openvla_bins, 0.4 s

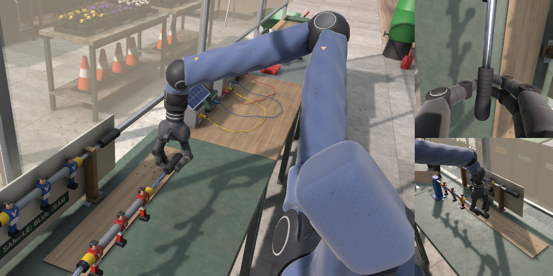R -123 95 1361, -9 89 45, -94 -23 25, 20, tips 0 -21 175, 15 22 178, -15 21 178. Base. Camera 1739, 10 -87 -48

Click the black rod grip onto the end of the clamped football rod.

128 128 128 128 128 128 39 128 100 142 128 152 138 128 152 139 128 128 128
